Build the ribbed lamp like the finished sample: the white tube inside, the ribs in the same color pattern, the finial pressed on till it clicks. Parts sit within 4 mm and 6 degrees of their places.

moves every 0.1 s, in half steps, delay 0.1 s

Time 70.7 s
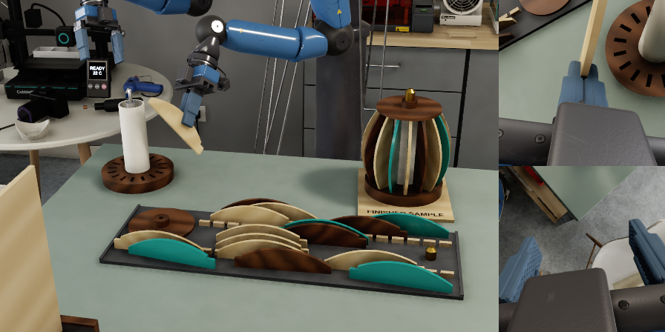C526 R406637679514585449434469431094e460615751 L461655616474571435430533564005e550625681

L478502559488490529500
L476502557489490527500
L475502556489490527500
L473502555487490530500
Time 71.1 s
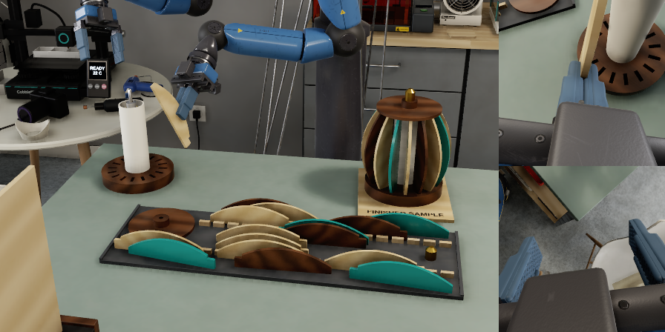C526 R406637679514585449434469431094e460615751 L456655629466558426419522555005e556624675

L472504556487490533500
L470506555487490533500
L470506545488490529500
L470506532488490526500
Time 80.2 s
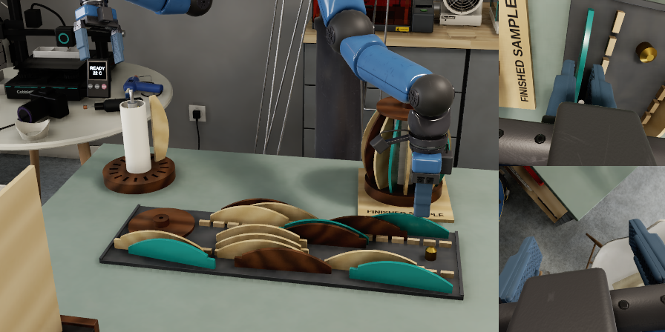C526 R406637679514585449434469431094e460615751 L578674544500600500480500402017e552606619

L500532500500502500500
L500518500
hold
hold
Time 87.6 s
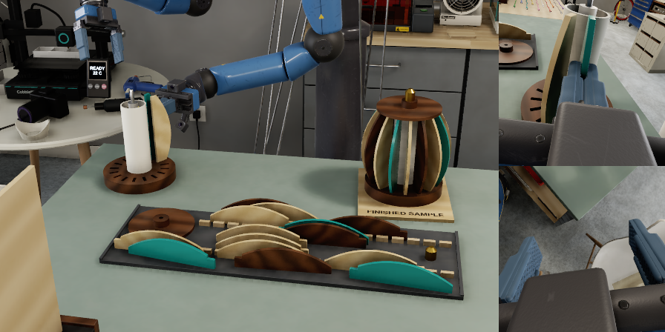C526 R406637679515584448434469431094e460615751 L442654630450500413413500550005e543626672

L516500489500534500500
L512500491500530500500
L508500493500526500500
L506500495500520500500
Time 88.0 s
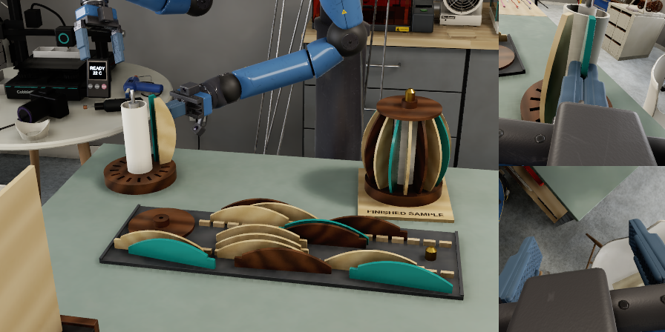C526 R407637679514585449434469431094e460615751 L445654628432500427427500568005e557623675

L505500496500514500500
L501500498500508500500
hold
hold
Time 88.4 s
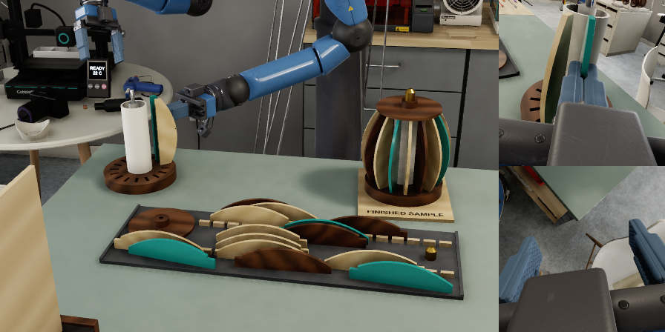C526 R406637679514584448434469431094e460615751 L445654627427500432432500573005e561622678

L499500502500504500512
hold
hold
hold
L500500500
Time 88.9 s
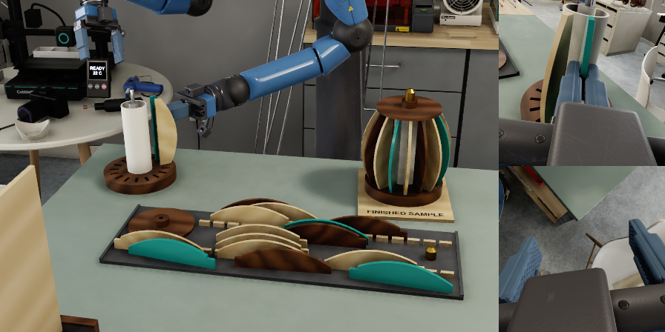C526 R406637679514585449434469431094e460615751 L445654627427501432432500573015e561622678

hold
L503498502
L515498514
L529496528
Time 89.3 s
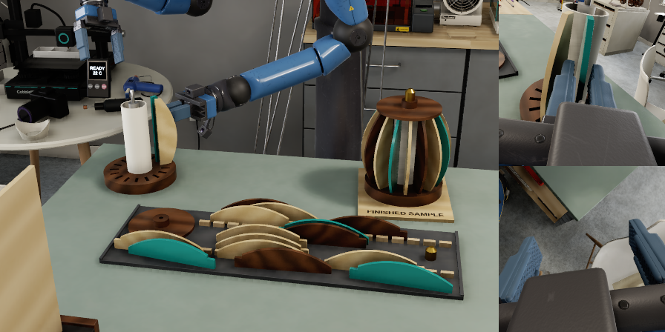C526 R406637679514585449434469431094e460615751 L446654627426501433433500574017e562622678

L536496532502500494500
L534498528503498487500
L524502518505498481500
L514506508508498473500
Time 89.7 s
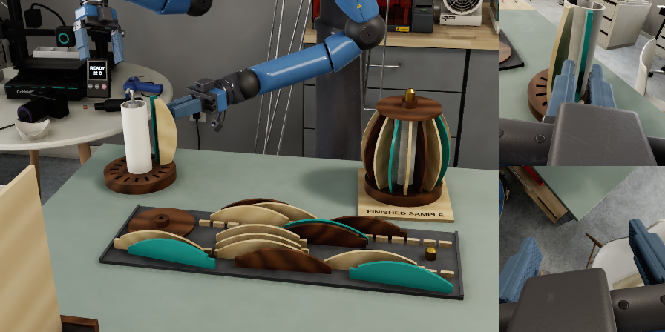C526 R406637679514585449434469431094e460615751 L453654634426505433433502574017e569619674

L509506505508498470500
L509506502506500469500
L511508499506500469500
L512508497508498470500
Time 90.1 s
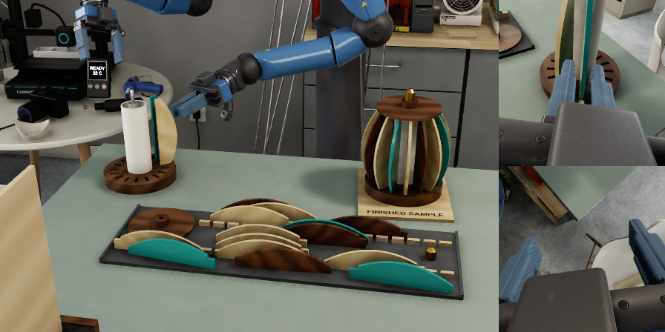C526 R406637679514585449434469431094e460615751 L455655635430524433434513574017e573617673

L512508494509500469500
L512508491507500468500
R500500500 L513508490507500468500
L513506487508500466500
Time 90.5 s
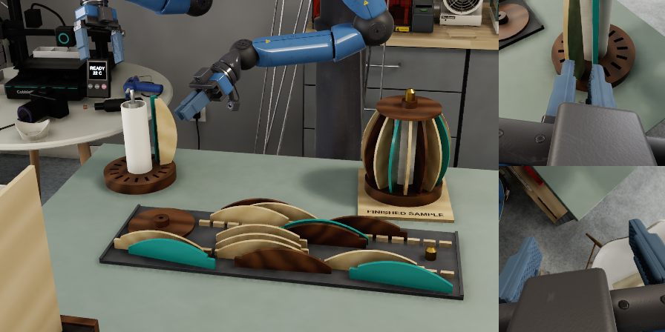C526 R406637679514585449434469431094e460615751 L458657634438544434438524574017e573617675

L514506485510502465500
L515506481510502465500
L518506476510502465500
L516504472511504466500
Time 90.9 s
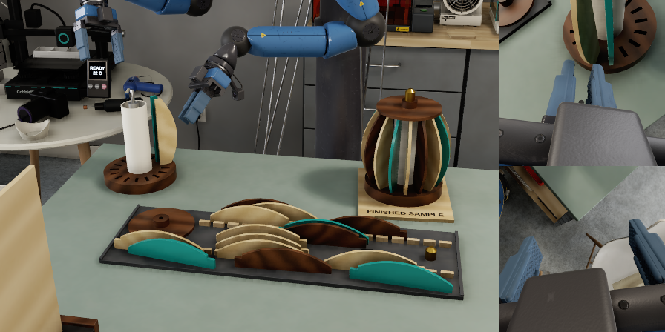C526 R406637679514585449434469431094e460615751 L461659630452563439446534577017e568619680

L517504468511504466500
L518506461510504465500
L517504452512506464500
L514504445514506465500
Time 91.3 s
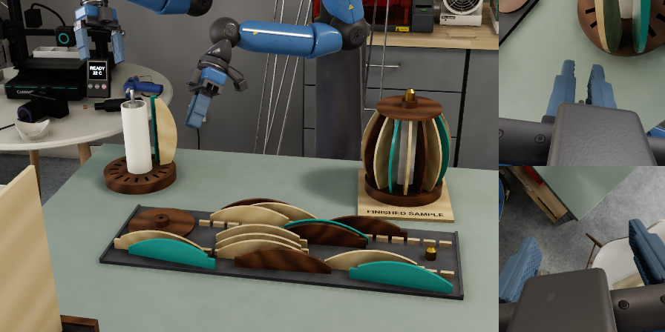C526 R406637679514585449434469431094e460615751 L465660623469578446458540581017e557623683

L517506432513508467500
L521508420513510467500
L527508409516512469500
L530508405516512472500
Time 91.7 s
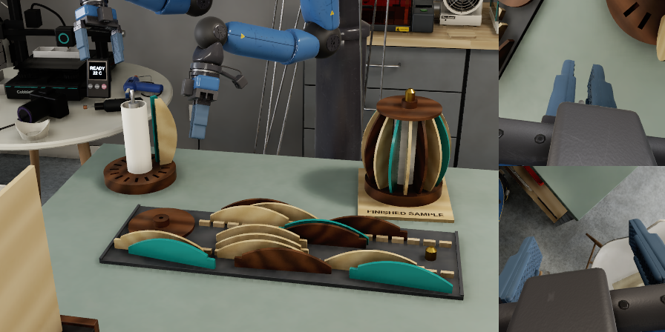C526 R406637679514585449434469431094e460615751 L469661608487589456474540588017e540626679

L536510404515512474500
L539510404515512477500
L539508404514512478500
L540508405514514478500
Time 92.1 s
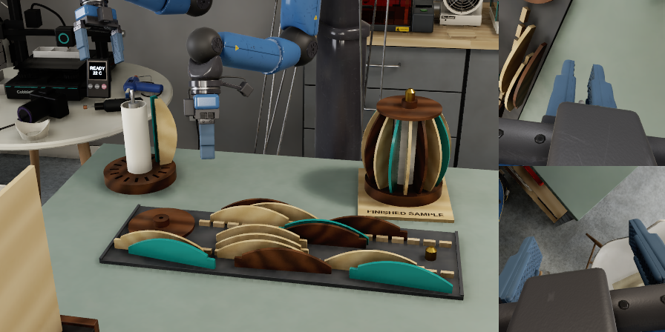C526 R406637679514585449434469431094e460615751 L476664587502595469490531594017e525626665

L542508406514514478500
L542506406516514479500
L542506406515514481500
L545506406515514481500
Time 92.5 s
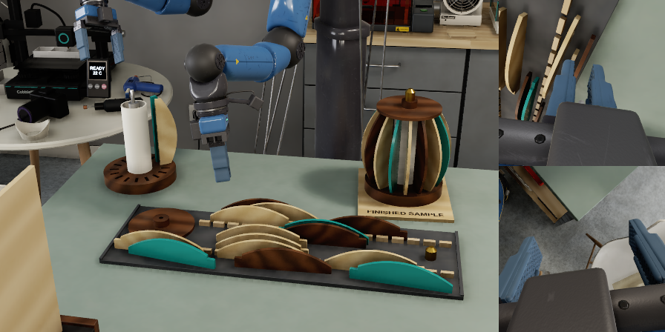C526 R406637679514585449434469431094e460615751 L485666566514597480504519598017e516621646

L545506411516514479500
L543506417515512481500
L534506433512510484500
L523508450509510489500
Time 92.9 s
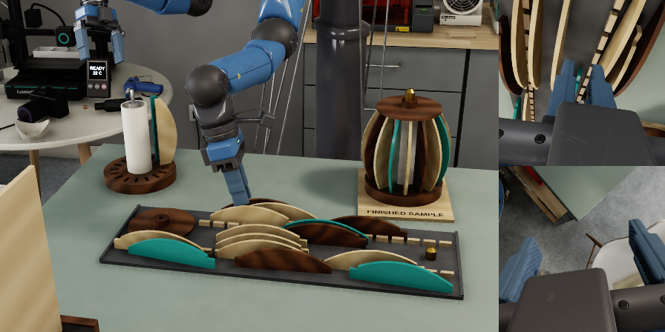C526 R406637679514585449434469431094e460615751 L495667546527596490516505599017e511610625

L514514473503506492500
L505520491
hold
L499502502
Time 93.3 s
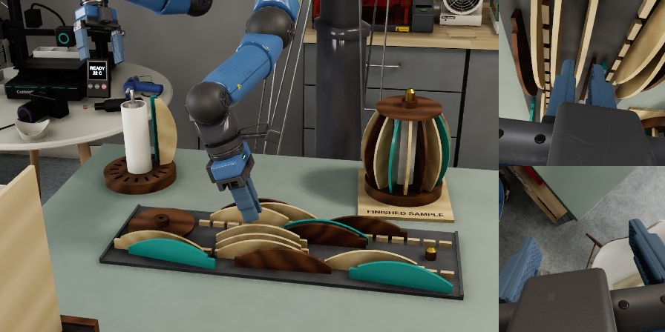C526 R406637679514585449434469431094e460615751 L499671539532594494521500598017e509602616

hold
hold
L498522499
L498544499502500501500
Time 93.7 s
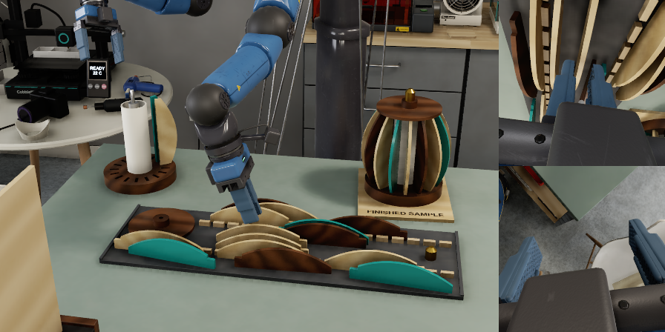C526 R406637679514585449434469431094e460615751 L499671539532594493521500598017e509602616

L498544499
L500532500
L499516502
L500504500
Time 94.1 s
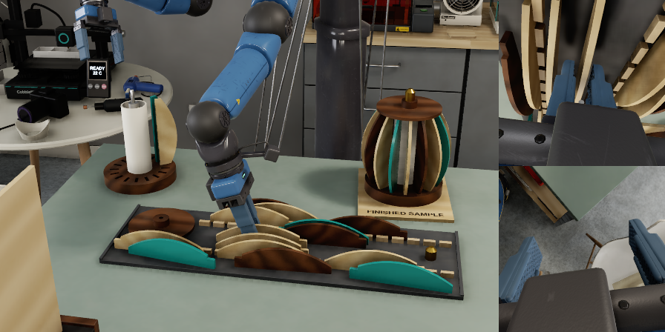C526 R406637679514585449434469431094e460615751 L499680538532595494521499598017e508599613

hold
L502498501500500500483
hold
L500500500
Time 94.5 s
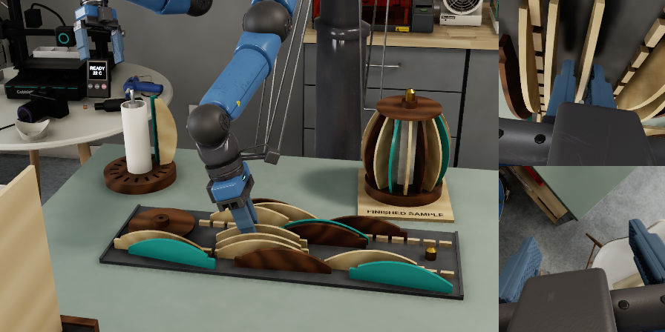C526 R406637679514585449434469431094e460615751 L499680539532595494521500598017e508598612

hold
hold
hold
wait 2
L500480500
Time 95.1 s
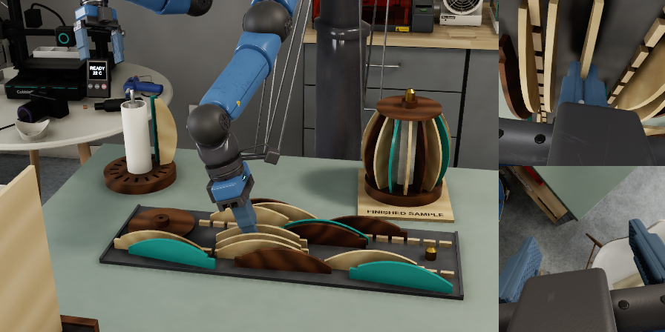C526 R406637679514585449434469431094e460615751 L499680539532595494521499598005e508598612

L500458500
L498442506497498500500
L493434515495496504500
L482444534490490510500
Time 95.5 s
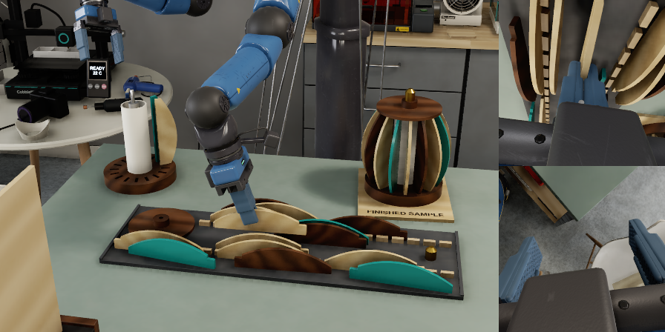C526 R406637679514585449434469431094e460615751 L498671539531595492520501598005e509602616

L471462551485482516500
L464474563483478519500
L459478570481478521500
L461480574480478523500
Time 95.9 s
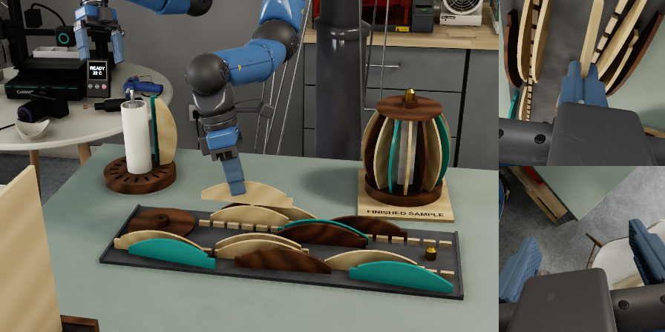C526 R406637679514585449434469431094e460615751 L491662551521597484506515599005e512613630

L463480575480478523500
L463480578483478522500
L463478578482480524500
L465478579482480524500
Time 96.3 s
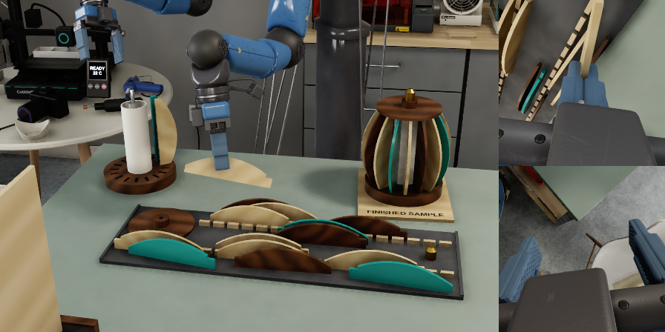C526 R406637679514585449434469431094e460615751 L483657567508596472486529595005e517622648

L468478578482480524500
L468478578482480524500
L469478580482480524500
L472476579483482525500
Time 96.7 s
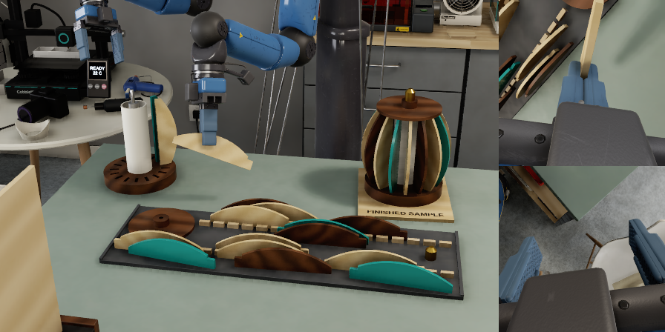C526 R406637679514585449434469431094e460615751 L475652585496591458466538586005e525626665

L475476579482482527500
L478476579484482528500
L479478577484482528500
L478480574485484526500
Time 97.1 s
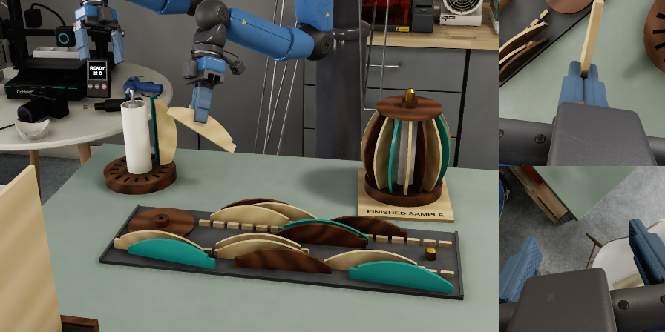C526 R406637679514585449434469431094e460615751 L470647603485582445446540574005e538626678

L478484571485484526500
L479490567486486527500
L480494563488488526500
L478498561488488526500
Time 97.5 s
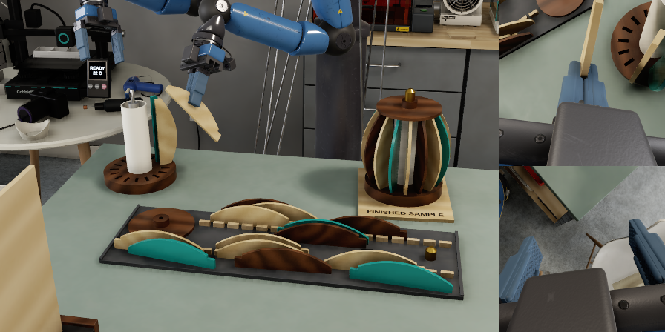C526 R406637679514585449434469431094e460615751 L465644618477571434431535563005e551625680

L478502559489486527500
L475504556489488527500
L473506555488488529500
L470510552487488530500
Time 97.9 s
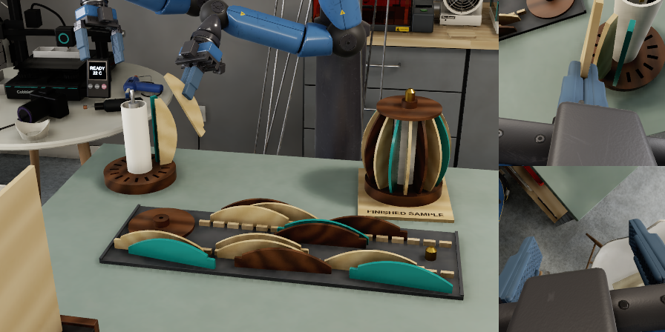C526 R406637679514585449434469431094e460615751 L460644631470559425419526553005e556624674

L463510548487488530500
L458512541487488530500
L457512533487488530500
L458512518488488529500
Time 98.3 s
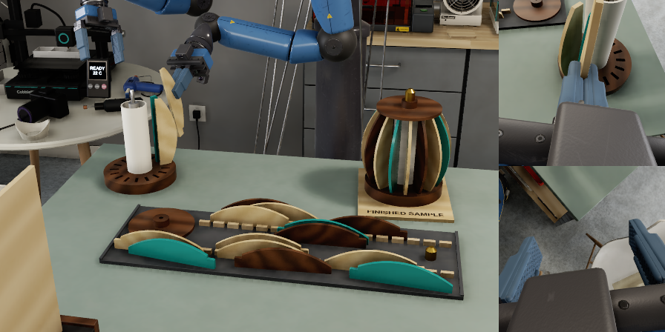C526 R406637679514585449434469431094e460615751 L452647641465543416410511543005e550625669

L459512504490490523500
L467514477495496514500
L475514453
L484512452
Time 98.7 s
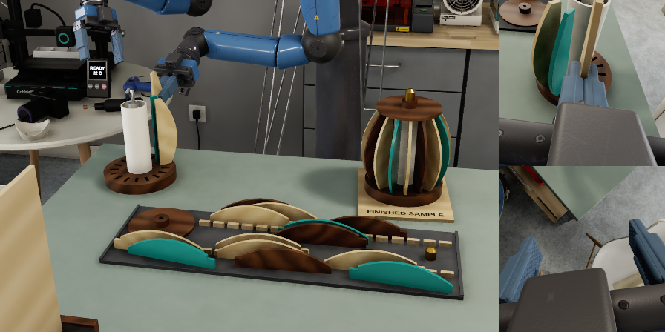C526 R406637679514585449434469431094e460615751 L443650639465532412407500537005e542626671

L488510463500500500500
L493506480
hold
hold
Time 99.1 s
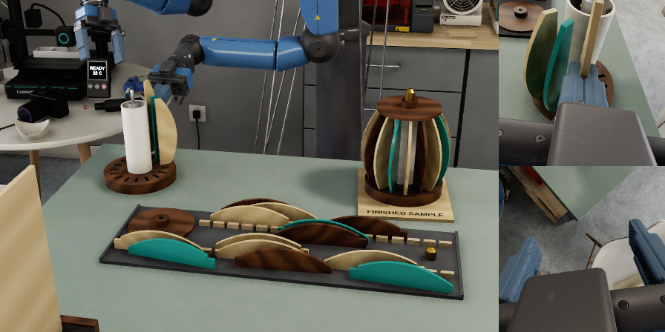C526 R406637679514585449434469431094e460615751 L441651633465532412407500537005e540626672

hold
L501504496
L499510492
L498514493
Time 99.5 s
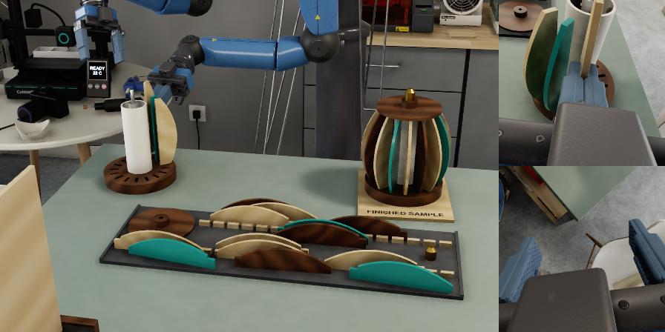C526 R406637679514585449434469431094e460615751 L441652632465532412407500537005e541626673

L500516497
L502514501
L502512501
L500510500
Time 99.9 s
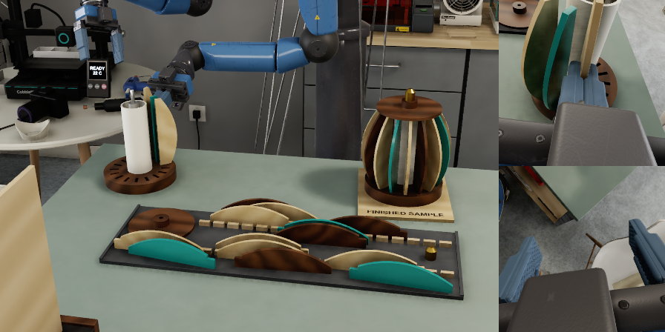C526 R406637679514585449434469431094e460615751 L441655632465532412407500537005e540626673

L500510500
hold
hold
hold
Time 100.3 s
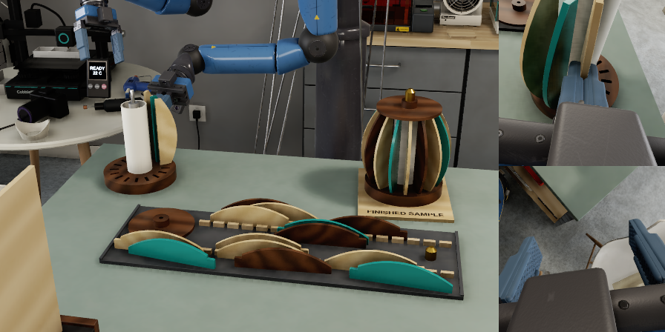C526 R406637679514585449434469431094e460615751 L441657631465532412407500537005e540626673

L502506501
L503512500503504500500
L506510499501510498500
L510504497500518500500
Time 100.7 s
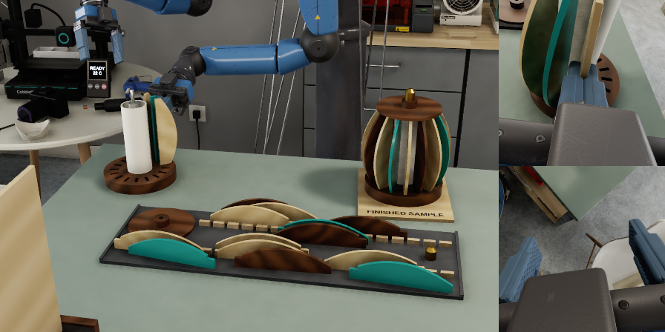C526 R406637679514585449434469431094e460615751 L441659631463532413408500539005e540626673

L515502494501526498500
L517502491501532498500
L516504489500534500500
L514504488500534500500
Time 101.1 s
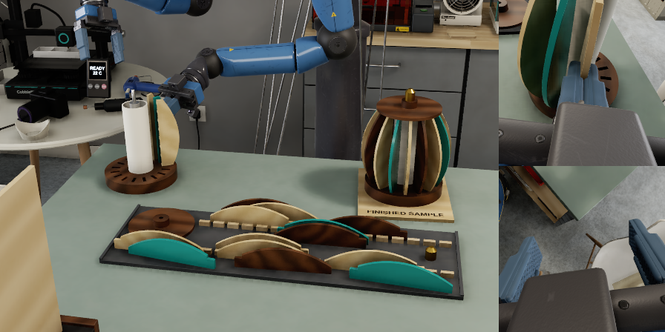C526 R406637679514584448434469431094e460615751 L444659630448533421417500555005e551625673

L511502489500532500500
L509502492500528500500
L505502494500520500500
L502502494500514500500
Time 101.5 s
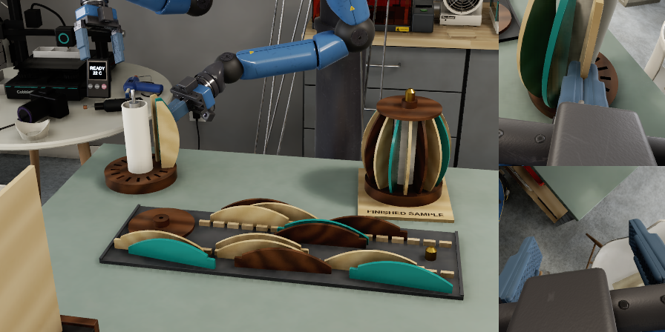C526 R407637679514584448434469431094e460615751 L446659628433533433429499571005e562622677

hold
L500502497500506500500
L498502499
hold
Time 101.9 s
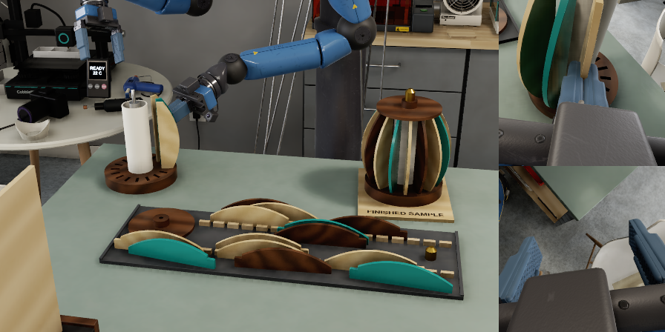C526 R406637679514584448434469431094e460615751 L446659628431533436432500573005e564621679

L498502499499504502512
hold
hold
hold
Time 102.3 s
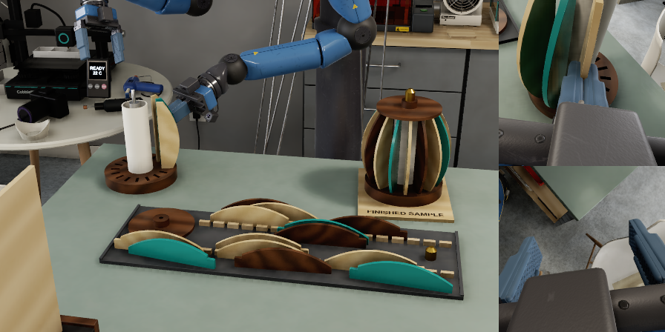C526 R406637679514584448434469431094e460615751 L446659628431533436432500573010e564621679

hold
hold
L504498505
L516490515
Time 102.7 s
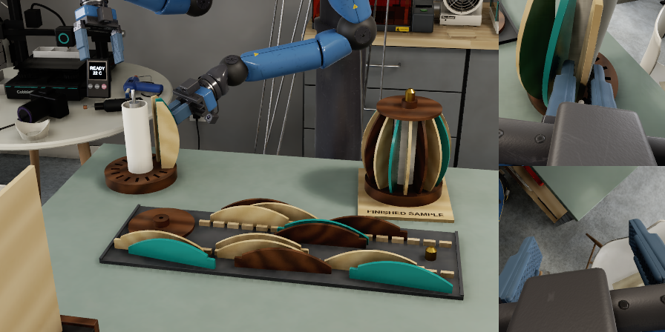C526 R406637679514585449434469431094e460615751 L446659628430532437433500574017e564621680

L529482525501500498483
L535472527501500496500
L534464521502502491500
L524458508504502485500
